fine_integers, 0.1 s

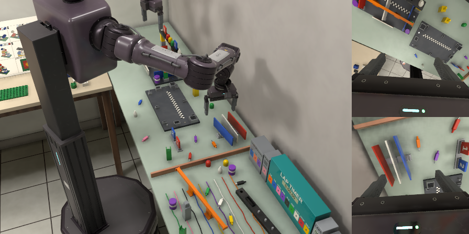R 442 -371 935, 0 4 -100, -89 46 2, 110. L 487 125 1153, 0 0 -100, 0 -100 0, 110. Base. Camera -514 -1220 1963, 49 59 -64, 75 -66 -3
44225,-37083,93472,-16139,26710,615,11000,48663,12524,115264,-31398,-2,23,11000,0,0,0

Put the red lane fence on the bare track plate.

44651,-36955,93266,-17026,26326,196,11000,48645,12498,115305,-31415,1,6,11000,-13,-7,1
